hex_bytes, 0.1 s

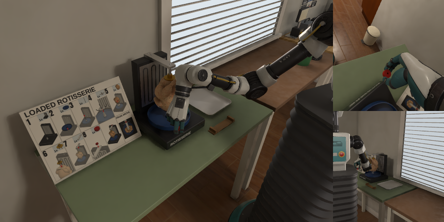R 64 641 746, -3 100 8, -27 7 -96, 19, tips 15 29 124, 24 62 126, 6 63 125, -10 43 56, -22 42 51. Base. Camera 1609, 1 60 80, 100 -1 0

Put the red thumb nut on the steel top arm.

70B7C076F8027E1869F4E800800800800800800800800800800800800800800800800800800
